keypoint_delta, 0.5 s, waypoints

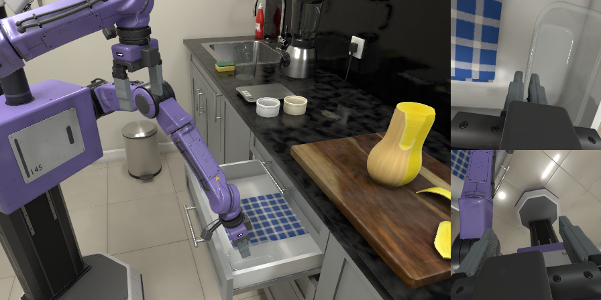R -186 290 708, 0 100 0, -47 0 -88, 94. L 67 790 708, 31 95 -5, 28 -14 -95, 11. Camera 1454, 1 52 86, 100 -1 0

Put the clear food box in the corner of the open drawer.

R500500500 L495504493499500503502499494
